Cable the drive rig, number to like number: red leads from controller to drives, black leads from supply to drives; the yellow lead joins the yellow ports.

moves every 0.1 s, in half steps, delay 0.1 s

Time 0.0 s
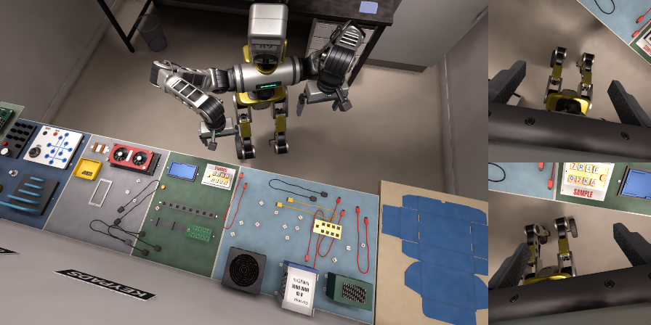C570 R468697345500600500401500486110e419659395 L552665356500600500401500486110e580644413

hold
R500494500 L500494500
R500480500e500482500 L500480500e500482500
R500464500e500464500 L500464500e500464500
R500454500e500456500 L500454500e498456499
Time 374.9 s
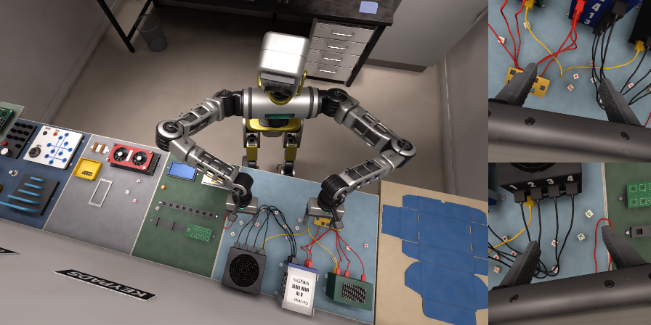C570 R484727275495590456401501512097e430663336 L559719270495590456401500512097e622684325

R450482558502488501508e440504562 L570516575502486501509
R459486546502490501500e452508550 L555512560502490501500
R470490531502494501500 L538510540502494499500
R485496516 L520508518502496499500
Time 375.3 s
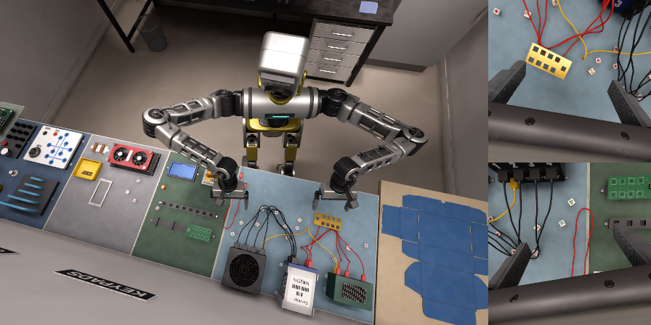C570 R475723287499590456400500503110e416665349 L572722284498590456400500503110e636687337

L507504506
L500502500500500500500
R501500498500500500500
L500500500 B500500499
B500500492
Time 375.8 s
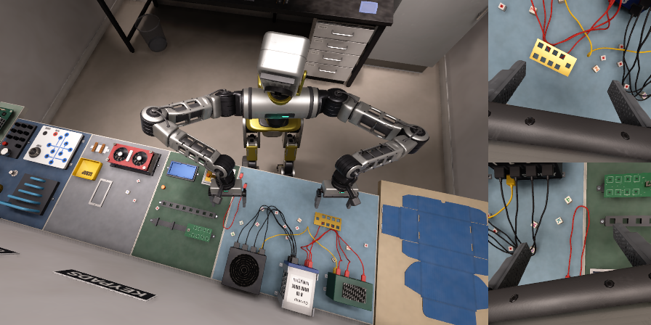C570 R473723288499590457400500503110e414665351 L573723285499590456400500502110e638687339

B500500479
R498500501 B500500464
L496500499 B500500450
R498500501 B500500440
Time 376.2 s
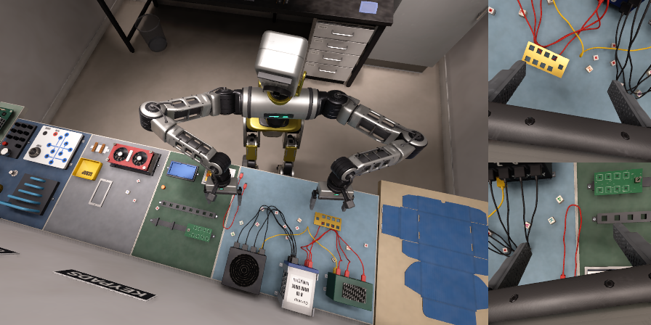C570 R467723291496590457400500509110e411665358 L567723283496590456400500508110e635687332

L498500499 B500500433
B500500430
B500500430
B500500433
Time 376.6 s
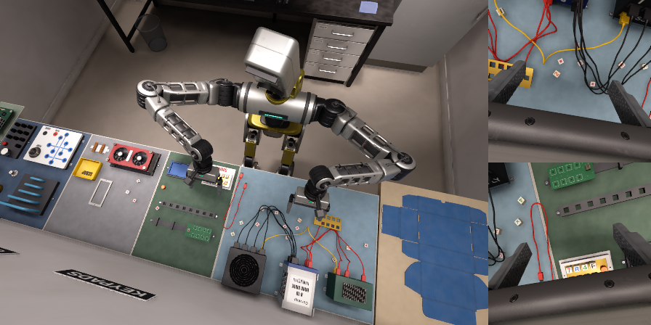C570 R446723305488590458404500528110e405665382 L542723277488590458404500528110e619687312

R500500500 B500500440
B500500451
B500500464
B500500478
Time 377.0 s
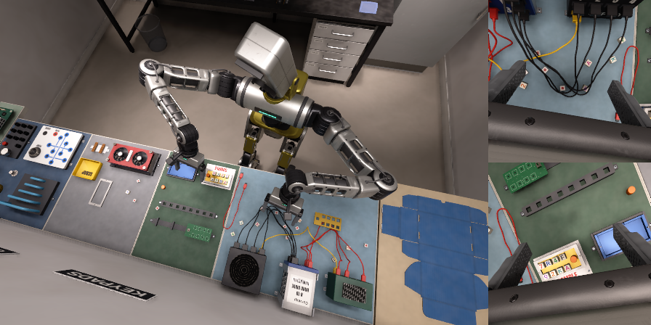C570 R430723322481590461411501546110e404665405 L519723276480590461411500545110e601687297

R501500498 L502500499
R503500497
L502500501
R500500500
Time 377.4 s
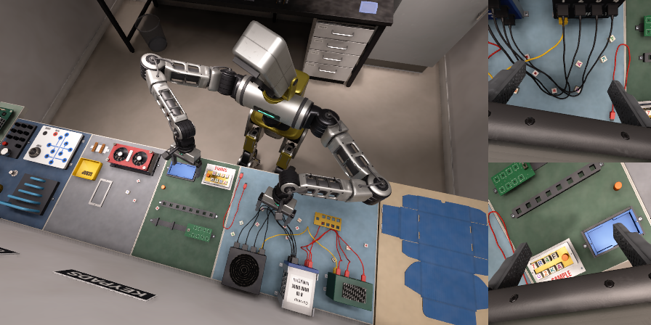C570 R427723325479590462413500549110e404665409 L515723276479590461412500548110e597687294

hold
hold
hold
R502502499502496501500 L502500499501504498500
R506504500505488504497 L502500499499510496497
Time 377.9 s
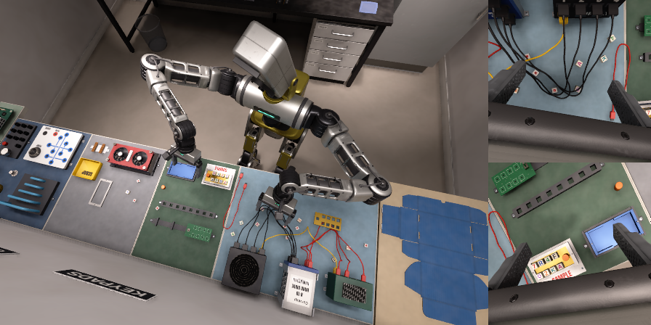C570 R427723325479590462413500549110e404665409 L515723277479590462412500548110e597687294

R513506500508480507500 L505500497498516493500
R517510499510474507500 L507500496497522489500
R518510497510470507500 L507500496498526487500
R518510497512468508496 L507500496498526487495
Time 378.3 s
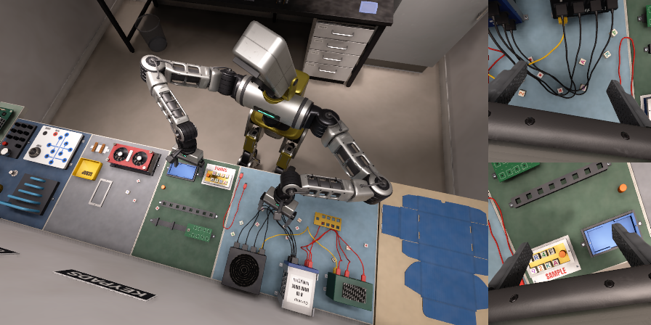C570 R430724325480591464407494536107e405665407 L516723276479591463419505558107e598687294

R519512499512468510500 L507500496497526489500
R519512499512466510497 L507500496497526489500
R520512497512466508500e508494481 L507502496498528487500
R518512497513468506500e508492481 L508500494498528487495
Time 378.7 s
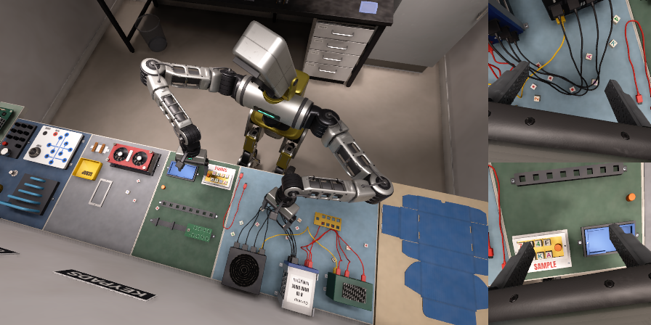C570 R434727325483593468402486511100e405665403 L518723275480592465433514573102e599687295

R517510499511468505500 L510500495497526489500
R519510499510466507495 L509500496499526489500
R520512497510466507500 L507502496499528489500
R520512497511468505500 L508502494497528489496
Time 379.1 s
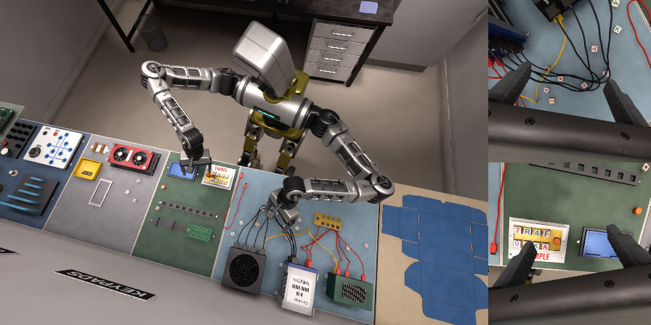C570 R438729324486595473403481484095e407664398 L519723274482593468452520585097e600687295

R519512499511468505500 L507500496497528489500
R519510499509466505496 L507500496499526489497
R520510497509466505500 L507500496499526489500
R520512497510466503497e508498481 L507500496499528489500
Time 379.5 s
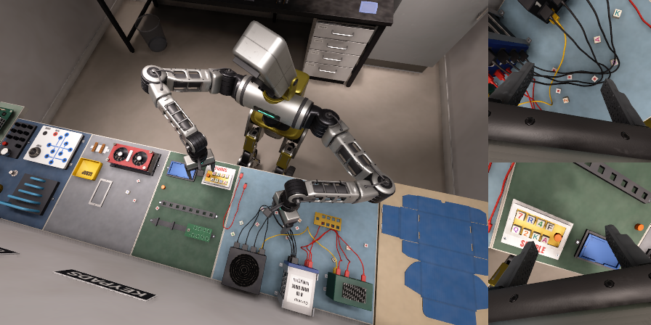C570 R442731324488597477411479459091e408665394 L521723273483594470473525593090e601688295

R518512497510466503500 L507500496499528489500
R517510499509466505500 L509500496498528491495
R519512499510466503500 L509500496498528491500
R520512497510466503495 L508500494499528489500
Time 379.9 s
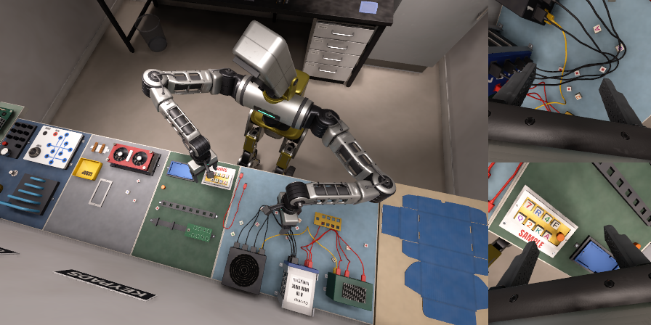C570 R446734323491598481426481436088e409665390 L523723272484595473495527596085e601688296

R520510497508466502500 L508500494499528489500e501490502
R519510499508466500500 L507502496498528491496e503494503
R519510499508466500500 L509500496498528491500
R517510499508468502500 L507500496498526491500
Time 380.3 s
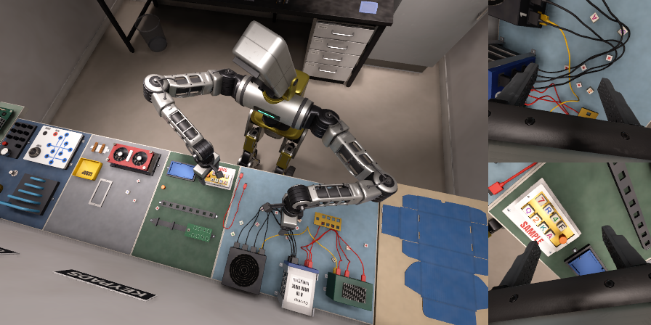C570 R451736323494599486446485417083e410667386 L525723271485596475518527594081e602687296

R511508499504480501500 L505500497
R502502499500494500497 L502500499501504498500
R500500500500500500497 L500500500
R500500500500500500497
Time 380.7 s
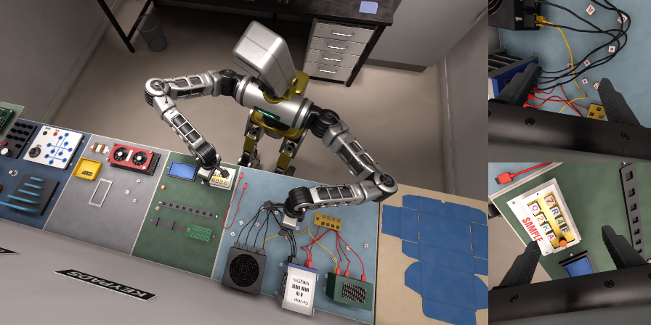C570 R453738323495599488459487409083e411668383 L526723271486596477530527591081e602687296

hold
hold
R508504500502486499500 L502500499499512498497
R515510498506472500496e509502484 L507500496498524493495
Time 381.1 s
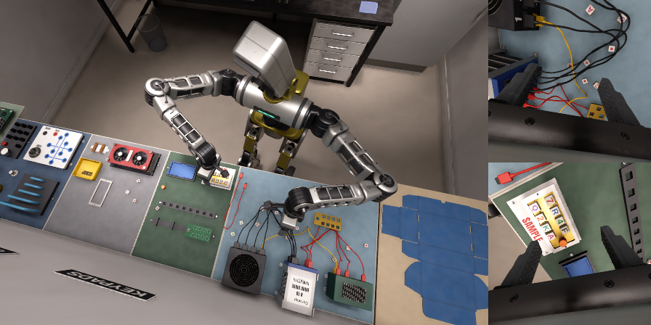C570 R453738323495599488461487409080e411668383 L526723271486596477532527591081e602687296

R520512497508466500500 L510500495500528492500
R520510497506464500500 L507500496500530492497
R519510499506464500500 L507500496500530492500
R519510499507464498495 L507500496500528492500
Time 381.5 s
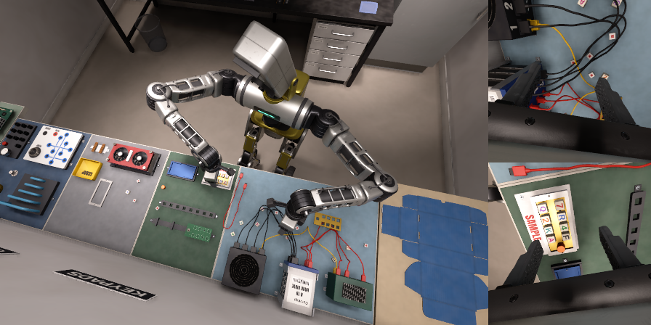C570 R457740322498600493486493401076e412670380 L528723270487597479552524582073e603688296

R520512497507464498500 L509502496500528492500
R518512497507466498500 L507502496498528491496
R519510499505466497500e509506484 L507500496498528493500
R519510499505466497496e508504486 L507500496500530494497
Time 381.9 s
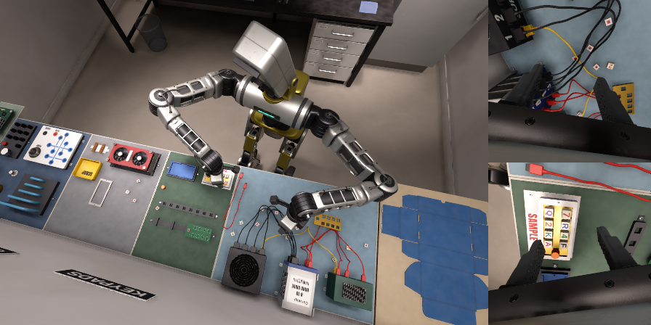C570 R461743322501600498513498401071e414673376 L529723269489598481570521568069e603688296

R519510499505466497500 L509500496502530494500
R520512497506464495497 L508500494500528492500
R518510497504464495500 L508500494500528492500
R517510499504466495500 L507500496500528494495
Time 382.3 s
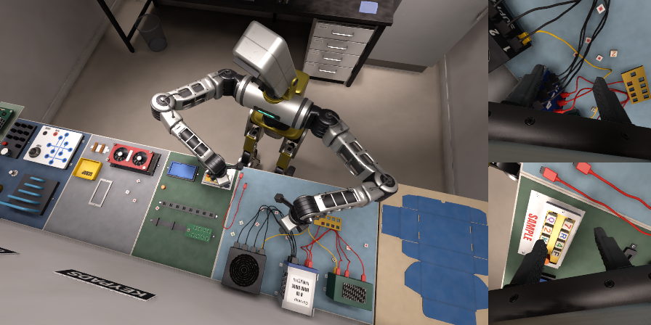C570 R466745321503600503539501408064e415675372 L531723268491598484585516551066e603688297

R520510497503466497500 L509500496502528494500
R520512497506464495495 L509500496502528494500e505492504
R520512497504464495500 L507500496500530494500e505492504
R519510499504466493500 L507500496500530494495
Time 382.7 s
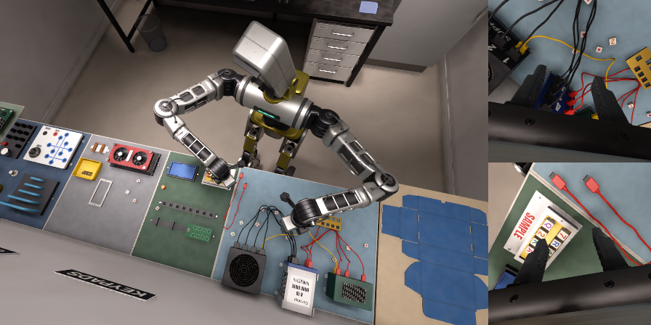C570 R470748321506600507562502422059e417678368 L533723267492599487594512531061e603688297

R519510499504466493500e510508486 L507500496502528494500
R519510499502466492496 L508500494501528496500
R517510499502466492500 L508500494501530496500
R518510497502466492497 L509500496502530494496
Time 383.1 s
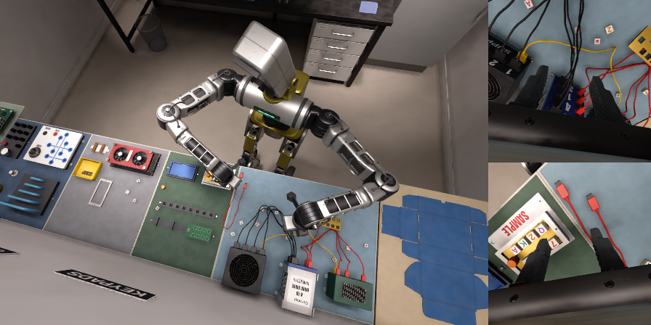C570 R474750321509599511581499441055e419681365 L535723266493599489599508509056e604687297

R520512497502466492500 L507500496502528494500
R517510499502468492500 L507500496501526496500
R513506500502476494500 L505500497501520498500
R508504500501486498500 L504500499501512498500
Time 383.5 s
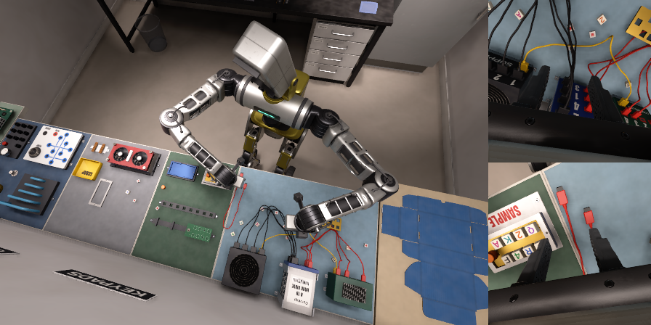C570 R478752320511598516593496462052e421685362 L536723265494599492599505488052e603688297

R504502499501494498500
L500500500500502500500
hold
hold
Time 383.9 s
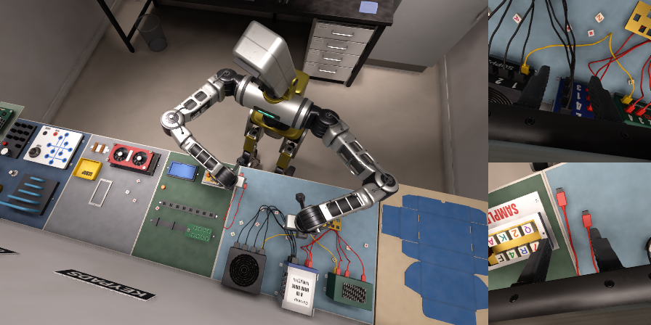C570 R479752320512598517594495467052e422686361 L537723265494600492599505484052e604688297

R503512511506500500493
R507524525515500498480
R513536539526500497500e510522488
R515544548530500496493e515528484
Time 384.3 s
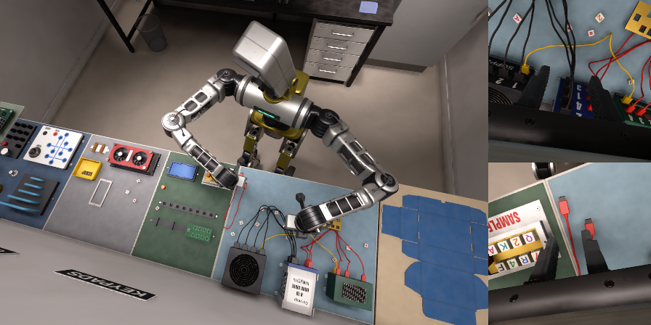C570 R480756324513596524594496466032e422688361 L537723265494600492599505484052e604688297

R514548544526500497500
R509546532520500497500
R506538516
R501532504
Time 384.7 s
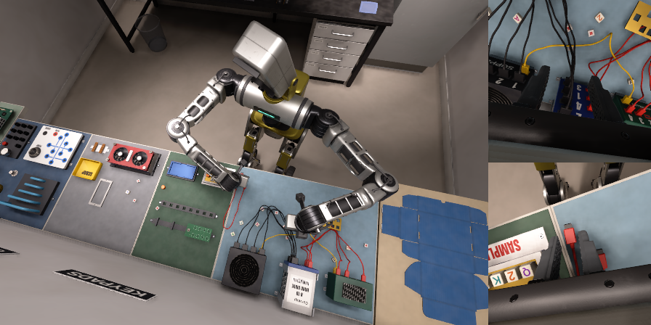C570 R482766332515590541594500466025e425695358 L537723265494600492599505484052e604688297

R500522500
R500512500500500500500
R500506500
hold
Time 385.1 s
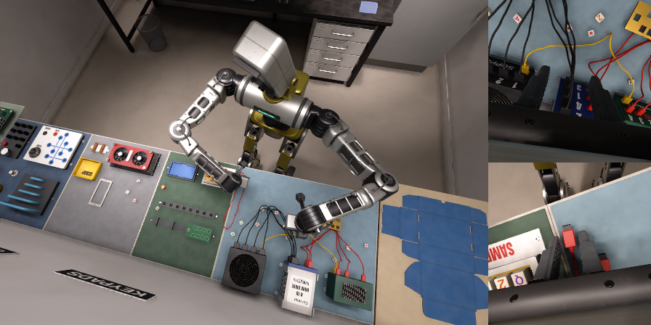C570 R483770332515590541594500466024e425698358 L537723265494600492599505484052e604688297

hold
R500504500500500500476
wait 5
R500496500
R497486497
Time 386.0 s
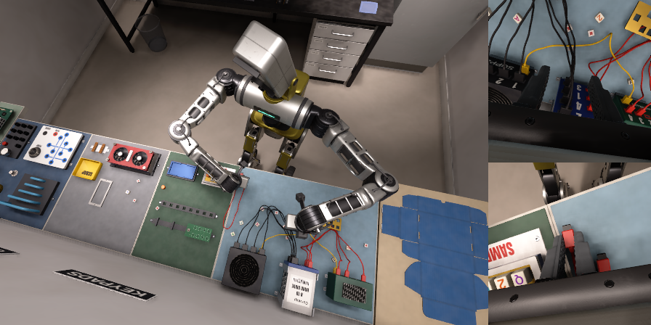C570 R482770332515590541594500466014e425699358 L537723265494600492599505484052e604688297

R488468490496498501500
R475452486491494502500e489462509 L499500502
R457450483484490504500 L494504505501500498500
R443458481477488506500 L489508509503502497500
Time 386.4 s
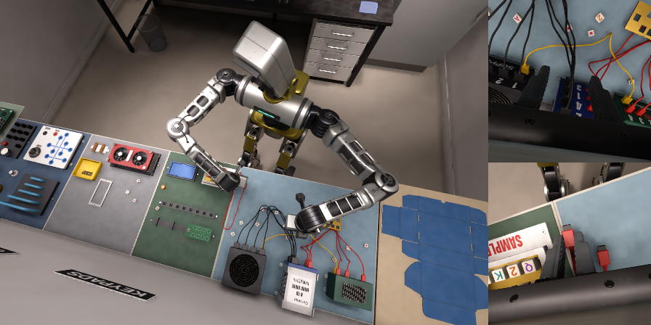C570 R480763330513591538595500468014e424694359 L537723265494600492599505484052e604688297

R432472484475486507500 L481510515505504497500
R424482488472484509500 L475512520505504497500
R420488489470484510500 L473514521507504498500
R419492485470484510500e461480555 L472514523507504496500
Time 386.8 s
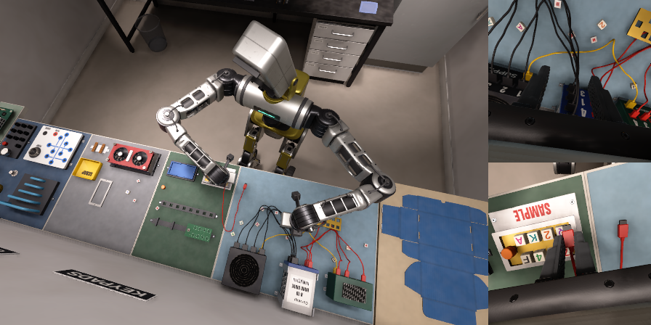C570 R465757327505598521598499478014e415687368 L533725268496600495598503482052e601688295

R419494476469482512500e469484549 L470516525507506496500
R418494468471482512500e471490548 L467518528507506496500
R416496459473484515500 L464520529510506495500
R415496454473484515500 L462520531510506495500
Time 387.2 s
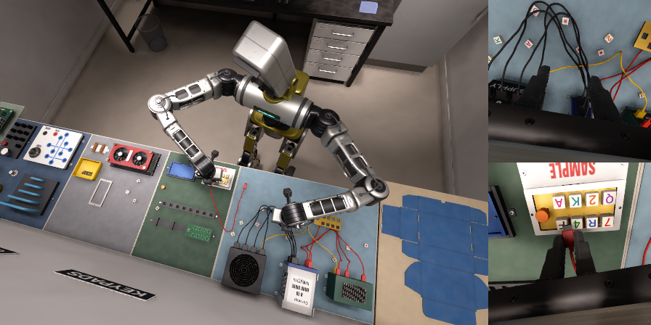C570 R447755322495600499600504491014e408684379 L526729274499600501598501478052e595689293

R423496459475484514500 L457522533509506496500
R435498466478486510500 L453526538509508496500e460504488
R459498477485492508500 L443530546509510498500e453506488
R479498487493496504500 L433534551508510500500e441508489
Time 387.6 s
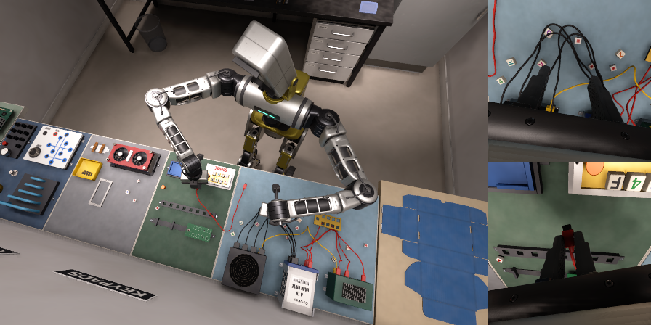C570 R431754313487597479599514501014e404685387 L517734281503600508596499473052e585690290

R493500494 L427538556508510502500
L425538557507512504500
L423538557507512504500
L423538557510512503500
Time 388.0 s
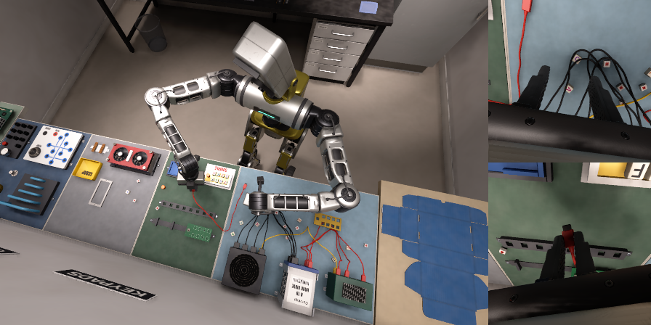C570 R428754312486596476599515503014e403686388 L502742293503599514594502465052e572693288

R500500500 L425536555508512502500
L433534551505510504500e435518508
L449526539505508504500e450508508
L468518524e467510507
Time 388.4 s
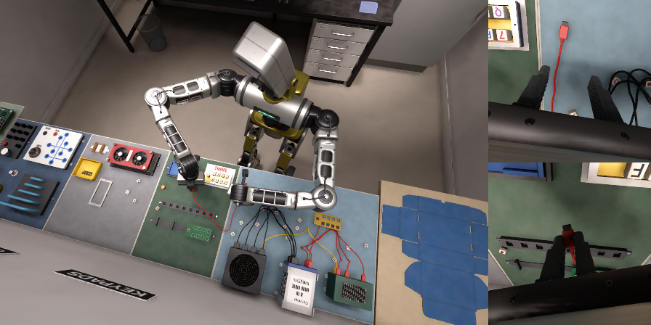C570 R428754312486596476599515503014e403686388 L486750305503598519590505457052e556698289

L484508512502502501500e484508504
L495502503e496500501
hold
hold
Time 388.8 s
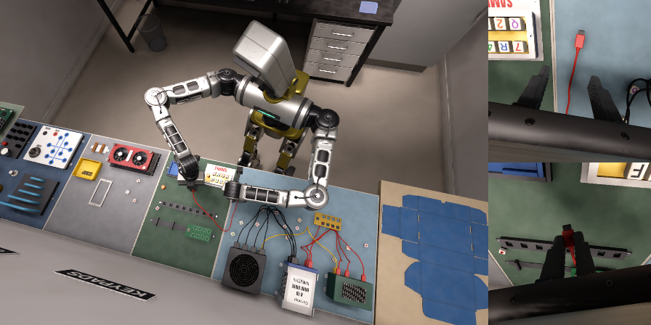C570 R428754312486596476599515503014e403686388 L481753309503598521589507455052e551699290

hold
hold
L505510510506500495492
L513524520512498489479
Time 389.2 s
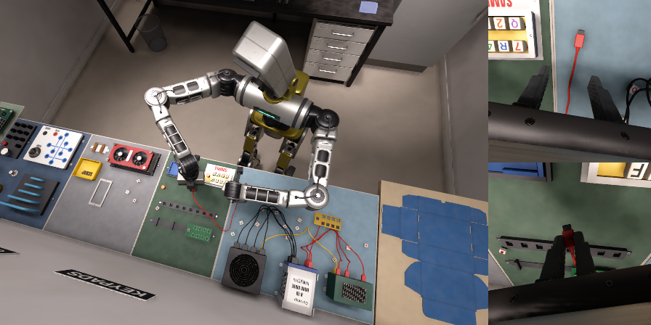C570 R428754312486596476599515503014e403686388 L481753309503598521589507456052e551699290

L520536531520496483500
L525544536522496481494
L521548533520498483500
L515546525516498488500
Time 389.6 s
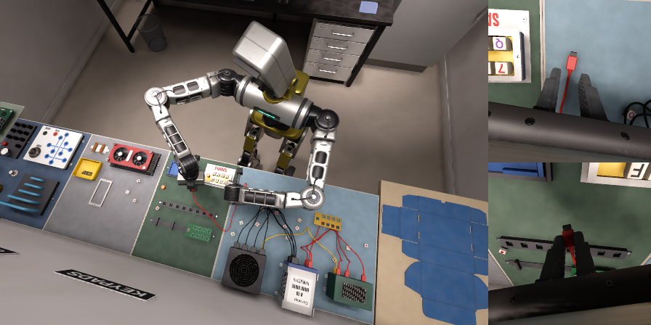C570 R428754312486596476599515503014e403686388 L486761316514593535591502458025e550705290

L509540513
L503532503502500499500
L500520500
L500512500
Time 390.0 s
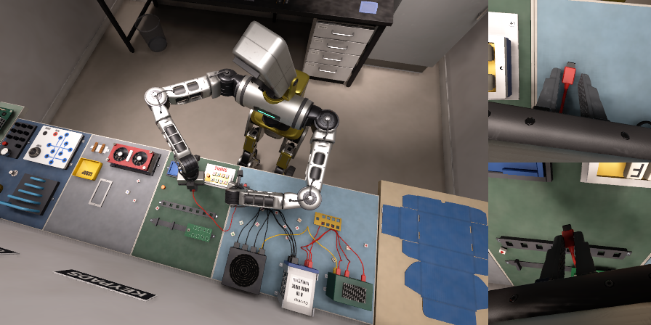C570 R428754312486596476599515502014e403686388 L487769318518590540591500459025e549711292

hold
hold
hold
L500500500498500499475
hold
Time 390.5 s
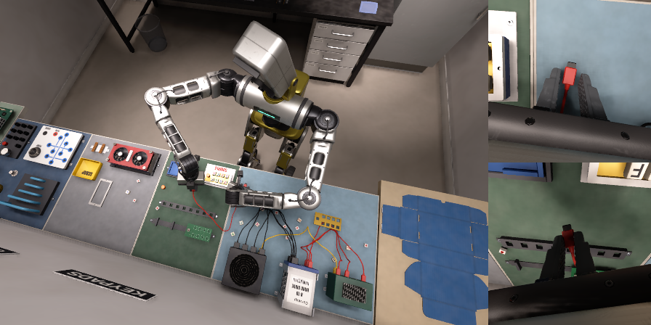C570 R428754312486596476599515502014e403686388 L487770318518590540591500459025e549712292

L498500499500500500500
hold
L500500500
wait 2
L500492500
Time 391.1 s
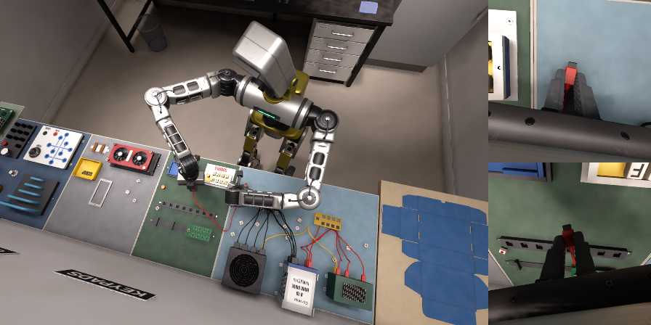C570 R428754312486596476599515503014e403686388 L487770318518590540591500459014e549712292

R501494498498502499500 L501482498498498499500
R504478495499510498500 L502460492494492500500e510472493
R507460492499518496500 L504436487491486502500e514458489
R510440488498524493500 L504418480487480500500e520448489
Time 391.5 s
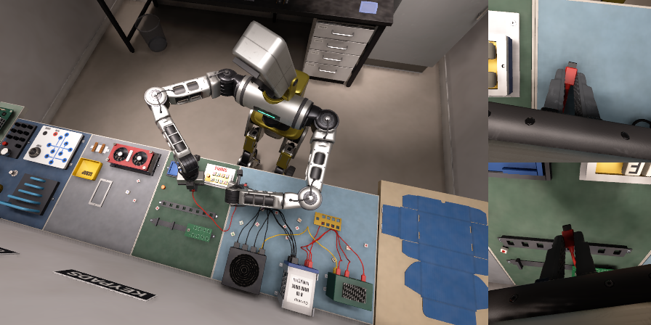C570 R428752311486596476599514499014e404685387 L487765317517591538592499461014e550709291

R511426484498530491500 L505408476482476499500e524438490
R511420482499534489500 L505404474481472501500
R512424481497534489500e517466486 L506406473480470503500
R513432479496534491500e520466483 L510416467482472503500
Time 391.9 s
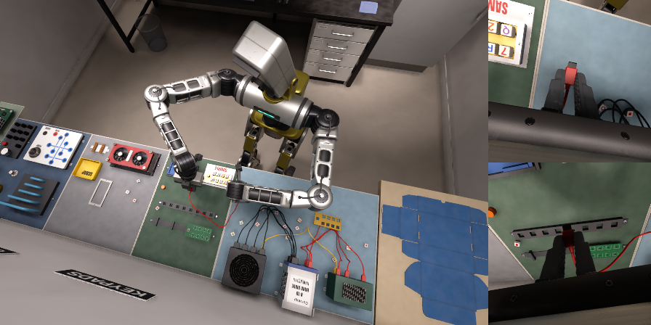C570 R430737308487597478597508477014e406679385 L488746312510595529598496479014e555696289

R516444475498534491500e522474475 L510428465482472505500
R519454472498534491500e522480473 L509442461482470505500
R519460472498534491500e525480472 L510450457484470506500
R519464472498534491500 L512452458484470506500
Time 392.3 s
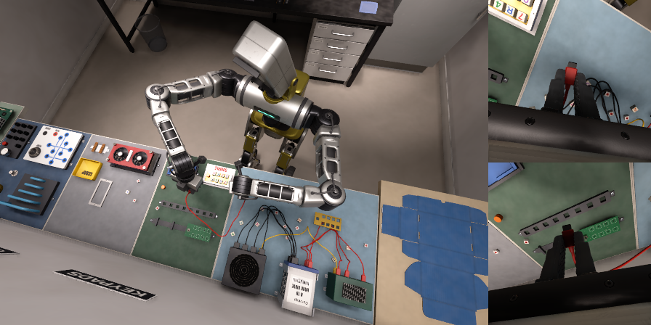C570 R434724303488597479588500453014e411673380 L490730305501599516600499502014e561686289

R519464470498536491500 L512450458483470508500
R519464470498536491500 L510450457485470510500
R519464470498534491500 L510452457485470510500
R519464470498534491500 L510452457486470511500
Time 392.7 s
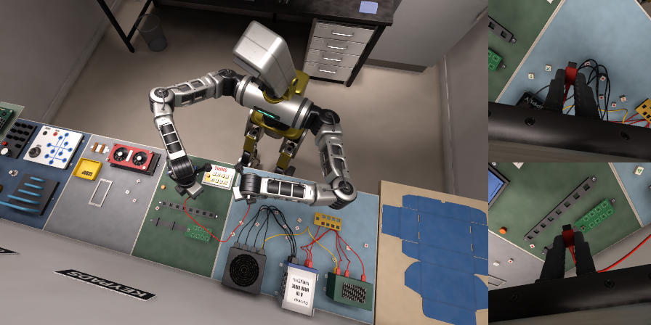C570 R438716296490598481572494431014e417669373 L493719295493600504597506524014e567680290

R516466473498536491500 L511452462488470511500
R514472479496536493500 L510460467488470511500
R512478489495534494500e519482493 L507472477491470510500e519480508
R506486502495534494500 L503484488496470507500
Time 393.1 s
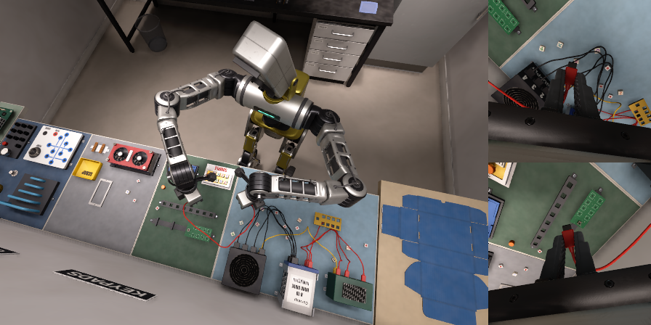C570 R442709291491598482550489414014e423667368 L495709287485599492588517545014e572676291

R503492511495534494500 L503492497501470504500
R500498515493534494500 L502496501501470504500
R502498513493534494500 L503496503501472504500
R502496515495536494500 L503496503501472504500
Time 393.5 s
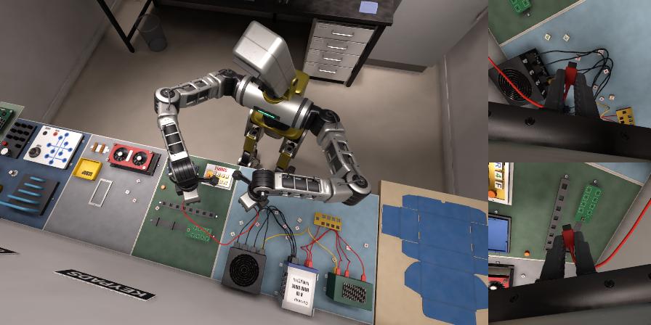C570 R443706292491598480526483405014e423664370 L496706285483598486574522563014e574673292

R502496515495536494500 L502496501501470504500
R500498515493534494500e493488517 L502498501503470505500
R500498513493532494500 L501498502503474505500
R502498509497520497500 L501498502501484504500
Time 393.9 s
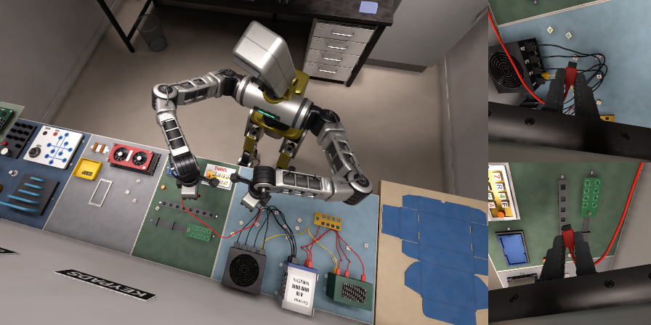C570 R443706295489597479499478402014e421662373 L496706286483597484557523579014e575672292

hold
hold
R500500500500500500500
R500500500
R500500500498502499500 L500500500500498500500
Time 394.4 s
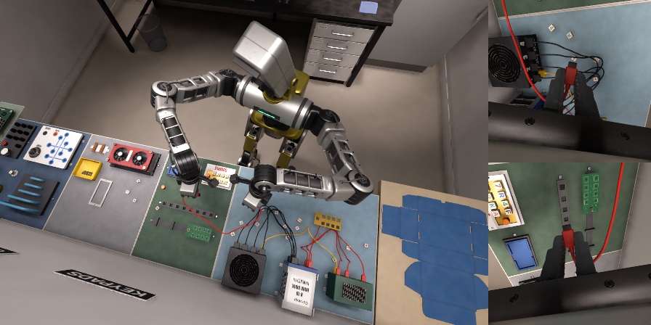C570 R443706296489597478490477403014e421662374 L496705286482597483551524582014e575672292

R501498504497514497500 L502500501499488502500
R501496511495528494500 L502498501501476504500
R502496515493534494500 L502496501502472507500
R502498515492536493500 L502496501502472507500e507490504
